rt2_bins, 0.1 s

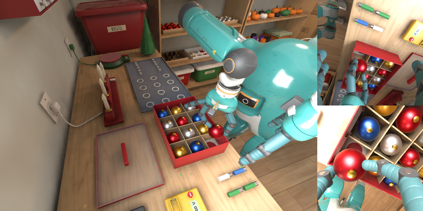R 395 97 123, 8 -6 -99, 58 -81 10, 94, tips 0 -61 145, 12 -3 138, -12 103 128. L 370 252 221, 9 -24 -97, 95 33 1, 126, tips 0 75 145, 12 -74 147, -12 -74 147. Base. Camera 655 364 534, -20 -70 -69, -95 30 -4

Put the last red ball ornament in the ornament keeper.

0 128 128 120 128 127 127 94 128 128 128 128 128 128 128 128 128 128 128 128 128 128 128 0 128 128 128 128 128 128 128 128 128 128 128 128
